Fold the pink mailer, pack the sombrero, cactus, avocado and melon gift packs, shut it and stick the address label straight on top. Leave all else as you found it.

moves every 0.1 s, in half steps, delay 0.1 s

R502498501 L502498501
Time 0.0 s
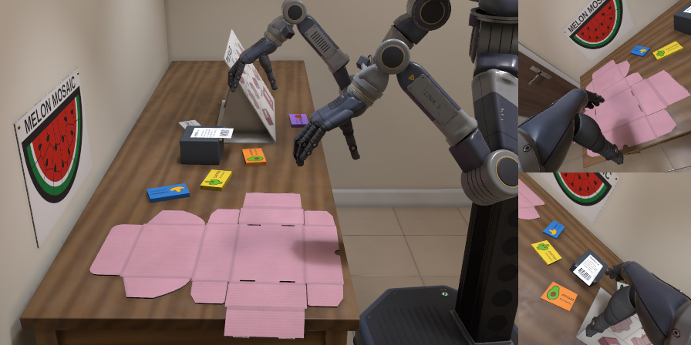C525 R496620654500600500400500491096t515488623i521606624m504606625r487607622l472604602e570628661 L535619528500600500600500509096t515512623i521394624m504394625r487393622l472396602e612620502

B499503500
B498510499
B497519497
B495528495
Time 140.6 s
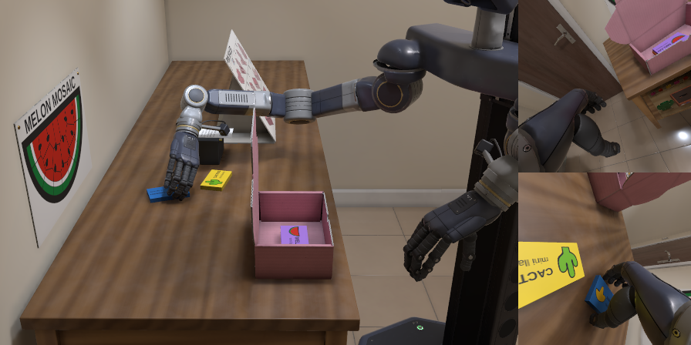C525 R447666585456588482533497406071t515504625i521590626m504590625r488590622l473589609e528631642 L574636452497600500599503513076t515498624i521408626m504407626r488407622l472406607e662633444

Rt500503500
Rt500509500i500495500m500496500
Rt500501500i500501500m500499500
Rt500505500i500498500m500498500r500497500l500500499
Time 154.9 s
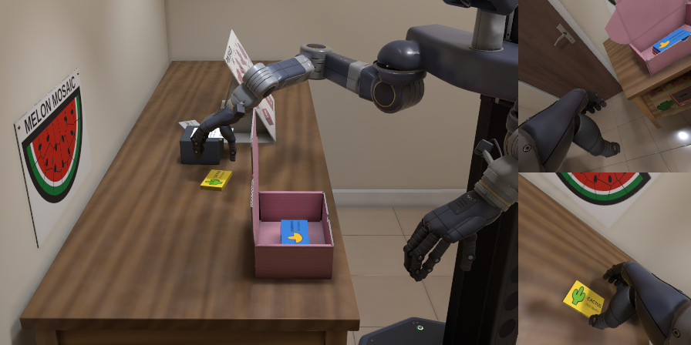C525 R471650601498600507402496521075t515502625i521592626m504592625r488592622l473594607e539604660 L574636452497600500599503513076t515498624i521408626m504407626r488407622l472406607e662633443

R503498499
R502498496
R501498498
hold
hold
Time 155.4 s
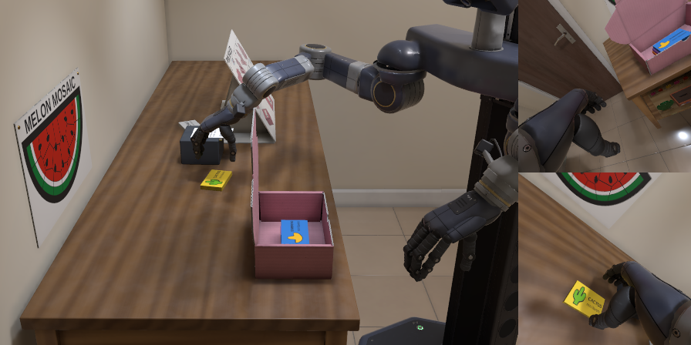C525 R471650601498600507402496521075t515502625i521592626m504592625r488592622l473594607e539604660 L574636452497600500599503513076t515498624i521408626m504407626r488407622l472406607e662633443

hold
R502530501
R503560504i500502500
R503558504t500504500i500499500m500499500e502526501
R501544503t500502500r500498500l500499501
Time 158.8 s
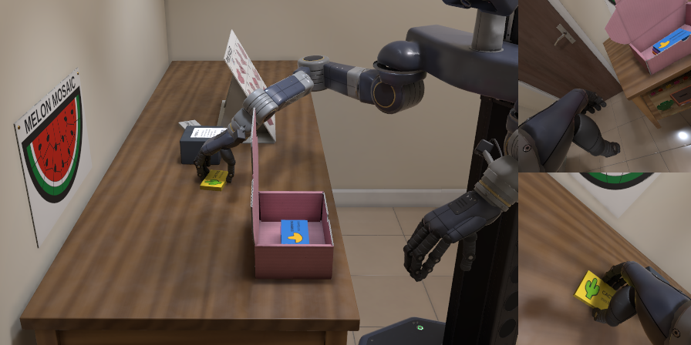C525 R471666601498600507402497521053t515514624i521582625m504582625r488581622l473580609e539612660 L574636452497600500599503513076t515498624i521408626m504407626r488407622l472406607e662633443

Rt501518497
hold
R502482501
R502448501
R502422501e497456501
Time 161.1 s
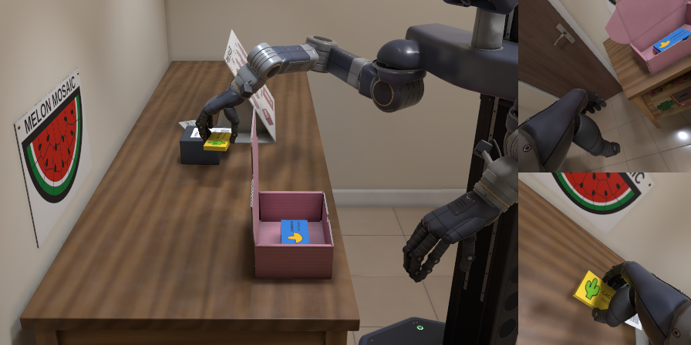C525 R479638605497600507400497507052t515514624i521581626m504582625r488581622l473579609e549601666 L574636452497600500599503513076t515498624i521408626m504407626r488407622l472406607e662633444

R590488544500450500500e623532555
R587488541500450500500e618562541
R579490539498452499500e595588517
R551494524498470499500e551568502
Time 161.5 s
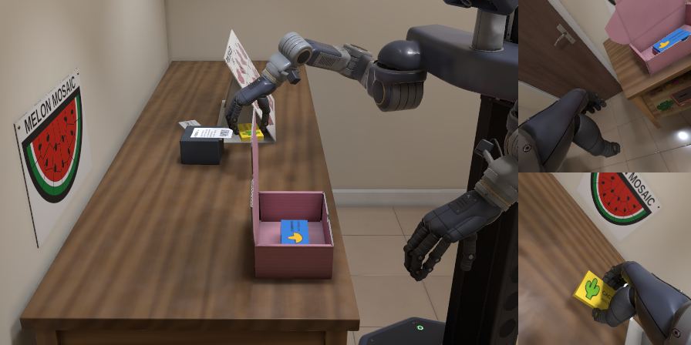C525 R497636615494600506405496470052t515514624i521581626m504582625r488581622l473579609e573613675 L575636452497600500599503513076t515498624i521408626m504407626r488407622l472406607e662633443

hold
R504500502
hold
B500501499
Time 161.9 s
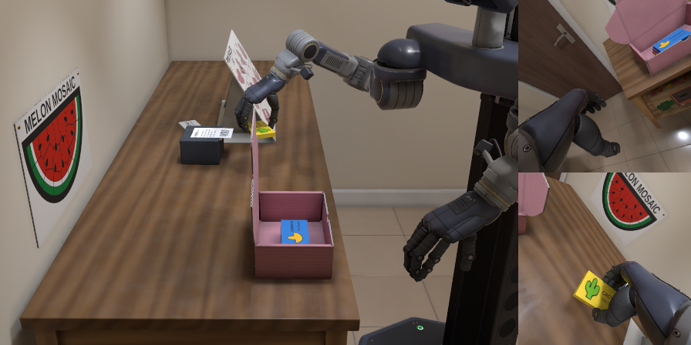C525 R499636616494600505406497466052t515514624i521581626m504582625r488581622l473579609e576617675 L574636452497600500599503513076t515498624i521408626m504407626r488407622l472406607e662633444

B497506492
B492516479
B488529464
B484540451
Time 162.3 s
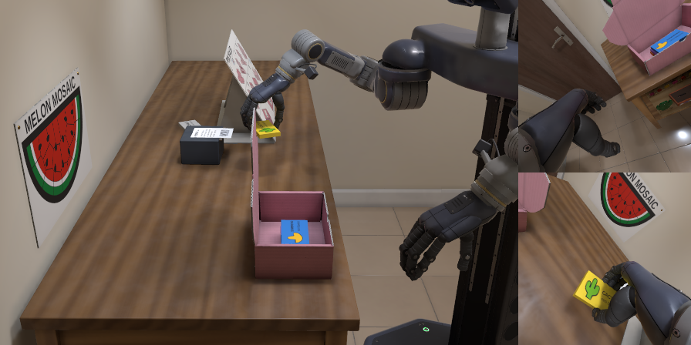C525 R508636620495600505404497472052t515514624i521581626m504582625r488581622l473579609e588617673 L573635452497600499600503507076t515498624i521408626m504407626r488407622l472406607e660633437

B481548441
B479553434
B479556430
B479555430
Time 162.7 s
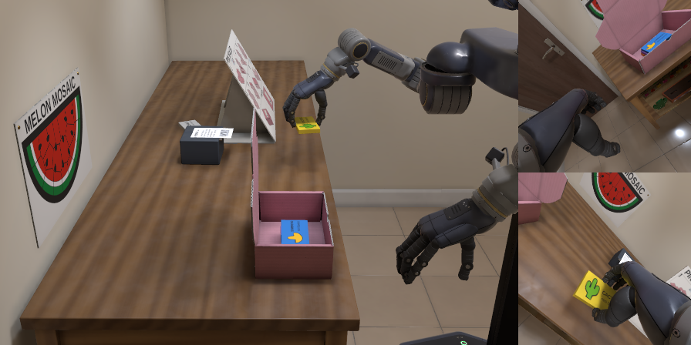C525 R540635624496600506400497491052t515514624i521581626m504582625r488581622l473579609e628617662 L570635447497600500599503487076t515498624i521408626m504407626r488407622l472406607e652633416

B480552434
B482547442
B485539452
B488528464
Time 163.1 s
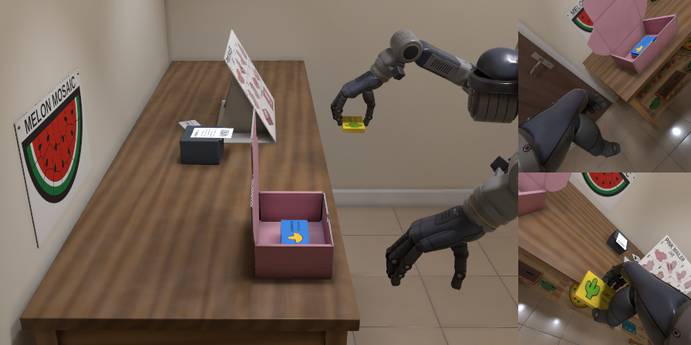C525 R568635623497600507401496510052t515514624i521581626m504582625r488581622l473579609e662617644 L567636443497600501595503469076t515498624i521408626m504407626r488407622l472406607e641633399

B493517478
hold
hold
Rt499517498i500489499r500498499
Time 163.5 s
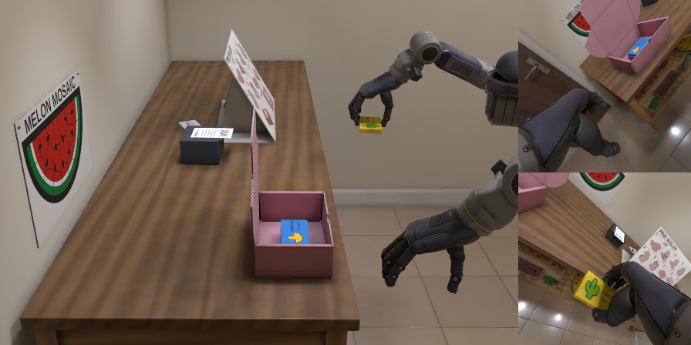C525 R574636623497600507401496513052t515514624i521581626m504582625r488581622l473579609e669617640 L565636443497600501594503466076t515498624i521408626m504407626r488407622l472406607e638633395

hold
hold
hold
hold
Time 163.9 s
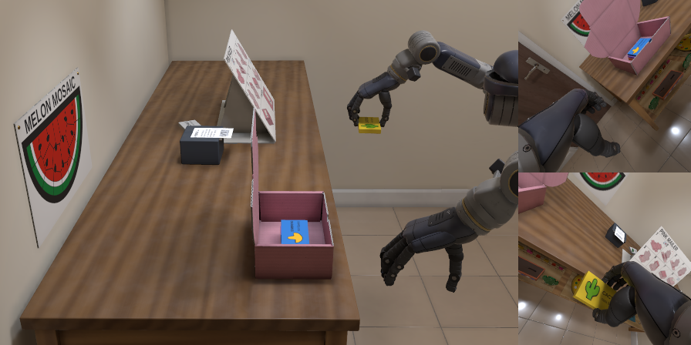C525 R574635623497600507401497513052t513514624i521581626m504582625r488580621l473579609e669617640 L565636443497600501594503466076t515498624i521408626m504407626r488407622l472406607e639633395

hold
R478500456500498500500t502518498e442526514
R456502412e386532522
R446504394500496500500
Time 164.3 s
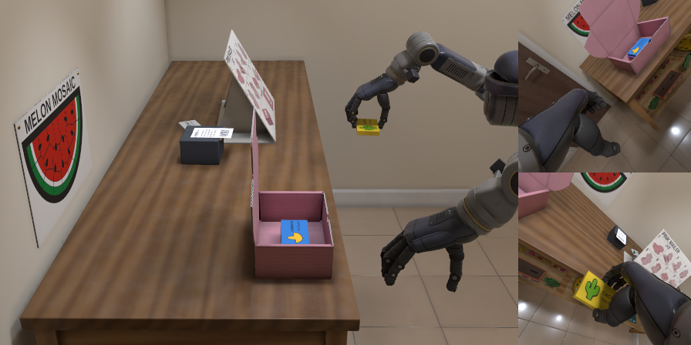C525 R569636614497600507401497512052t514514625i521581626m504582625r488580621l473579609e656621643 L565635443497600501594503466076t515498624i521408626m504407626r488407622l472406607e639633395

R446502394500496500500
R448502396500496500500e378458504
R448502396e378446494
R448502398500496500500e376446478
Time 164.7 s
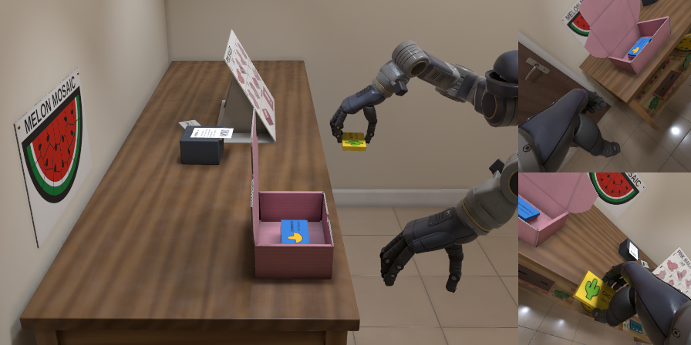C525 R557637590498600507401497510052t514514625i521581626m504582625r488580621l473579609e629612644 L565636443497600501594503466076t515498624i521408626m504407626r488407622l472406607e639633395

R448502398
R448502398500496502500
R448502396500496502500
R448502396500496502500e396476432
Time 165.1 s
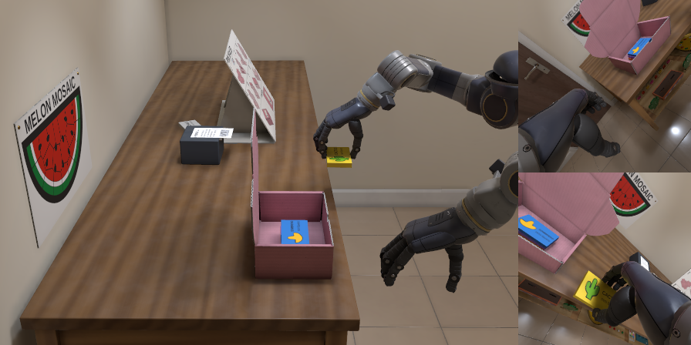C525 R545637568498600507400497507052t514514625i521581626m504582625r488580621l473579609e602605633 L565636443497600501594503466076t515498624i521408626m504407626r488407622l472406607e639633395

R448502398500496500500e406480424
R448500398500496500500e414488416
R448502398498496502500e426488412
R448502398498496502500
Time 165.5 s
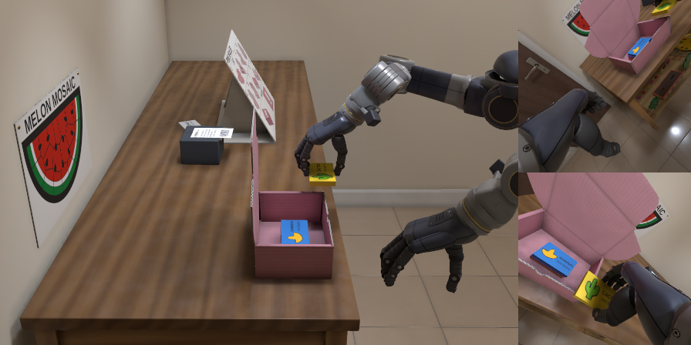C525 R532638545498600507400497504052t514514625i521581626m504582625r488580621l473579609e583601615 L565636443497600501594503466076t515498624i521408626m504407626r488407622l472406607e639633395

R448502398500496502500
R448502398500496502500
R452502406
R472500444
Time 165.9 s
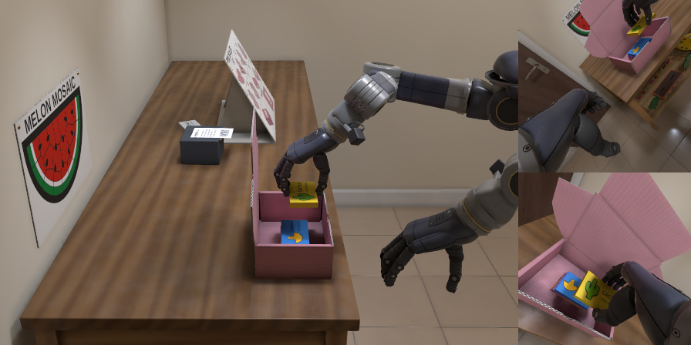C525 R521639522498600507400497502052t514514625i521581626m504582625r488580621l473579609e572601593 L565636443497600501594503466076t515498624i521408626m504407626r488407622l472406607e639633395

R492500484498498502500
hold
Rt502518497r500499501
hold
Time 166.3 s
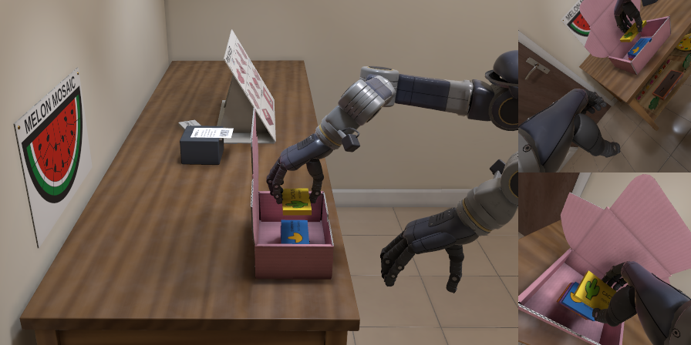C525 R519639520497600507400497501052t514514625i521581626m504582625r488580621l473579609e572601591 L565636443497600501594503466076t515498624i521408626m504407626r488407622l472406607e639633395

hold
R502524502
R502550502
R502562502
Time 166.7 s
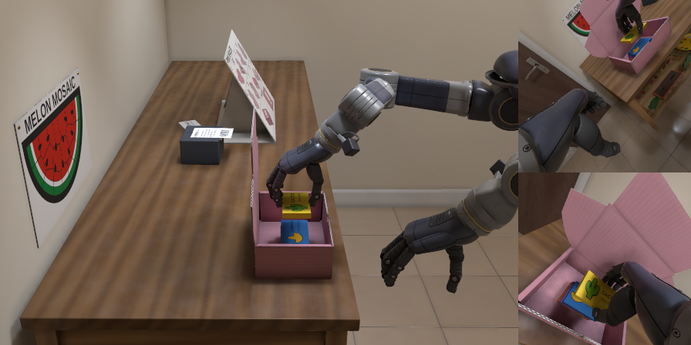C525 R519645520497600507400497501052t515514624i521581626m504582625r488580622l473579609e572605591 L565636443497600501594503466076t515498624i521408626m504407626r488407622l472406607e639633395

R502558502
R502540502500500500500
R502522502
R502516502
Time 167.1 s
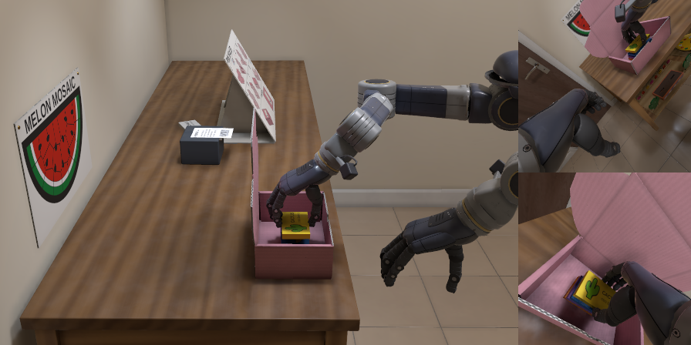C525 R519654520497600507400497501052t515514624i521581626m504582625r488580622l473579609e572610592 L565636443497600501594503466076t515498624i521408626m504407626r488407622l472406607e639633395

R502514502t501513498i500492499m500496499e500500500
R502508502t500504500i500497500m500499500e500498500
Rt500499500i500501500m500501500r500501500l500501500
Rt500498500i500502500m500502500r500503500l500503500
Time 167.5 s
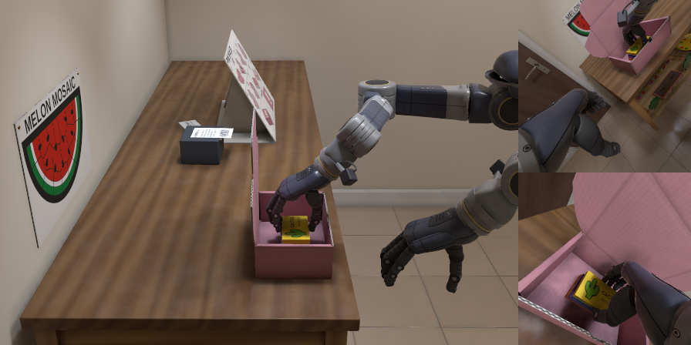C525 R519656520497600507400497501055t515513625i521582626m504583625r488580622l473579609e572610592 L565636443497600501594503466076t515498624i521408626m504407626r488407622l472406607e639633396

Rt500498500i500503500m500504500r500504500l500504500
Rt500497500i500504500m500505500r500505500l500505500
Rt500494500i500505500r500505500l501506500
Rt500495500i500502500m500501500
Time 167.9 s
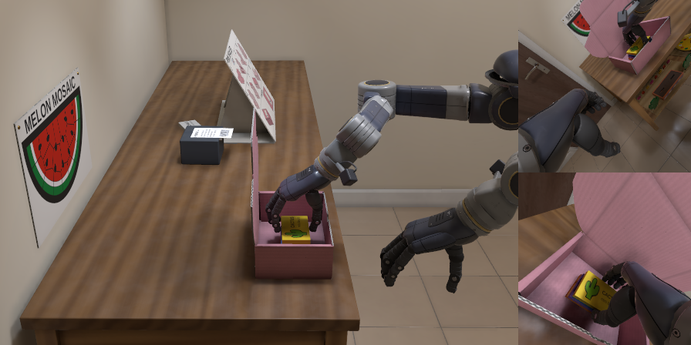C525 R519656520497600507400497501063t515509625i521587626m504588625r488586622l473585609e572610592 L565636443497600501594503466076t515498624i521408626m504407626r488407622l472406607e639633396

Rl500502500
Rt500499500l500501500
hold
Rl500501500
Rl500502500
hold
R502492502i500501500
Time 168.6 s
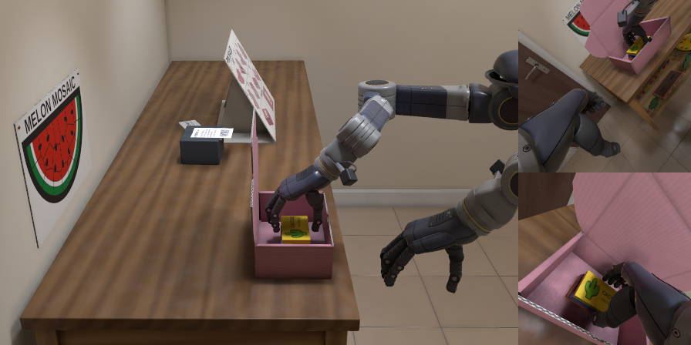C525 R519656520497600507400497501066t515506625i521587626m504587625r487588622l473590609e572610592 L565636443497600501594503466076t515498624i521408626m504407626r488407622l472406607e639633396

R502462502
R502426502t500499500m500501500r500501500
R502410502e498454494
R502416502e498454490
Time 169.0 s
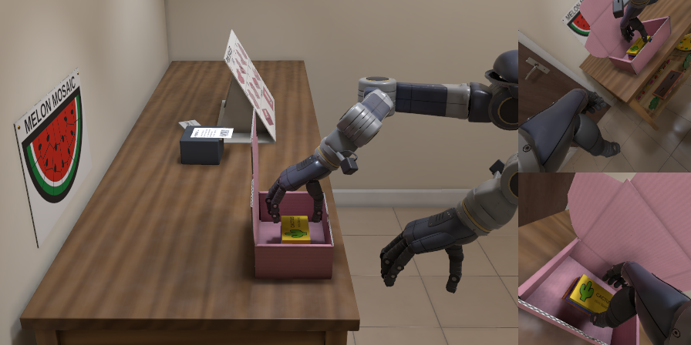C525 R519645520497600507400497501067t515506625i521588626m504588625r487588622l473589609e571604591 L565636443497600501594503466076t515498624i521408626m504407626r488407622l472406607e639633396

R502448502e500472494
hold
hold
hold
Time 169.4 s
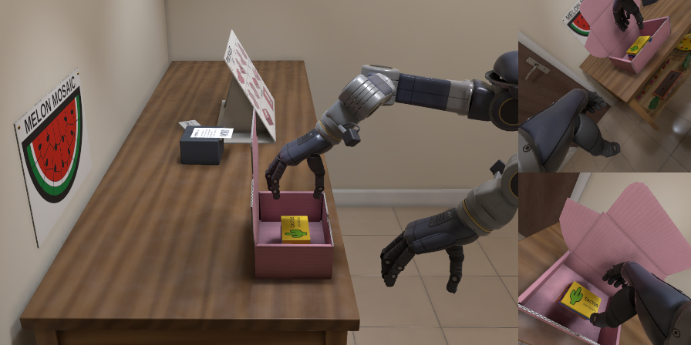C525 R519636520497600507400497501068t515505625i521588626m504588625r487588622l473589609e572600591 L565636443497600501594503466076t515498624i521408626m504407626r488407622l472406607e639633395

hold
hold
R502498502
R502498504
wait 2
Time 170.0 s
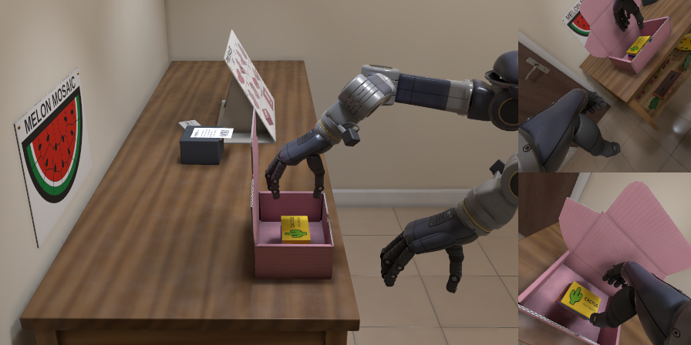C525 R519636520497600507400497501068t515505625i521588626m504588625r487588622l473589609e572600591 L565636443497600501594503466076t515498624i521408626m504407626r488407622l472406607e639633395

hold
R506490548478500500500t500501500m500499500r500498500l499499500 L476492510516496498500t500498500i500501500r500503500l500503501
R508482594456500500500t501506500i500497500m500498500r500495500l499496500 L448486516532492494500t500493500i500503500m500502499r500505500l500505502
R508480616446500500500t500504500i500496500m500495500l499498500e576566640 L438484524536490492500t500495500i500504500m500505500l500504501
R510480612446500500500t500504500i500496500m500495500r500496500e586572616 L438484522536488494500t500496500i500505500r500505500l500505501
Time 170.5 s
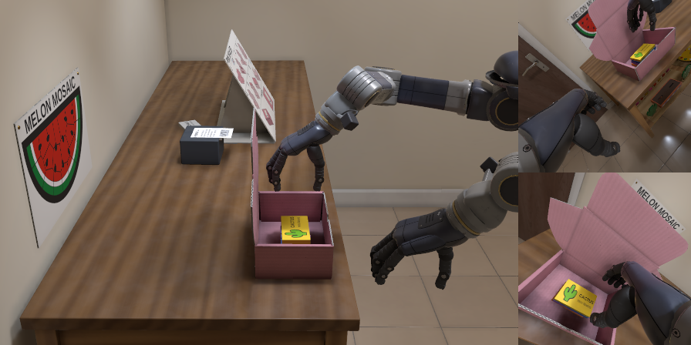C525 R520634532497599486400497502064t515508625i521586626m504587625r487585622l473584611e582610612 L558634446500599517595505470071t515495624i521410626m504409625r488411622l472409609e631634397

R506480602448502500500t500504500i500496500m500495500r500496500l499503498e588580588 L440486518536488494500t500497500i500505500m500505500r500504500
R500482596448502500500i500496500m500495500r500495500l499499498e586586562 L440486516536490494500t500496500i500504500m500505500r500505500l500501499
R492482590448500500500t500504500i500495500m500495500r500495500l499497498e576578540 L438488518538490494500t500496500i500505500m500505500r500504500l499499499
R484482586448500500500t500504500i500495500m500495500r500495500l500501499 L440488520538488494500t500496500i500505500m500505500r500505500l499498498
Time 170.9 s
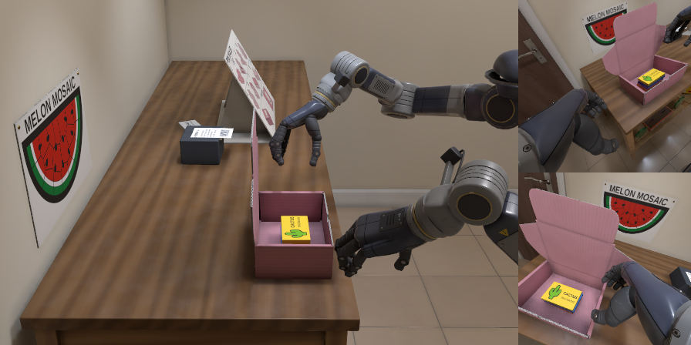C525 R521630553496585448400498503053t515512625i521581626m504580626r487580622l473582611e600627628 L544630451503590543598507480060t515491624i521416625m504415625r488416622l473417611e622637400

R478484580448500500500t500504500i500495500m500495500r500495500l500510499 L440488520536488494500t500496500i500505500m500505500
R472486572448500500500t500504500i500495500m500495500r500494500 L440488520536490494500t500496500i500505500m500505500r500505500l499493498
R460486564450502500500t500504500i500494500m500495500 L440488518536490494500t500496500i500504500m500505500e466510520
R450488552456502500500t500504500i500495500m500496500 L440488518538488494500t500496500i500505500m500505500r500505500e468508520
